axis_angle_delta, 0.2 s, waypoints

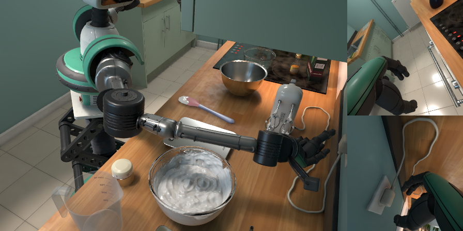R 488 -698 173, 98 8 18, 17 14 -98, 52, tips 14 13 125, 25 80 126, 7 79 126, -10 40 60, -22 41 54. L 523 235 205, 8 5 -100, -65 -76 -9, 52, tips 15 -11 125, 24 -77 126, 6 -79 126, -10 -40 66, -21 -39 60. Base. Camera -52 -1015 632, 29 74 -61, 93 -36 0

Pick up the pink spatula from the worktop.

right position: 0.7 1.8 3.7; rotation: -0.04 0.02 1.00 3.9; gripper: 5.1; thumb: 0.1 0.1 0.0; index: -0.1 0.0 -0.1; middle: 0.0 0.1 0.0; ring: 0.0 0.0 0.1; little: 0.1 -0.2 0.4
left position: 0.0 0.4 -1.3; rotation: -0.16 0.12 0.98 10.7; gripper: 4.2; thumb: 0.1 -1.1 -0.2; index: 0.0 0.8 -0.2; middle: 0.0 0.8 -0.2; ring: 0.0 -0.1 -0.1; little: 0.0 0.0 -0.1
base: 0.0 0.0 0.0
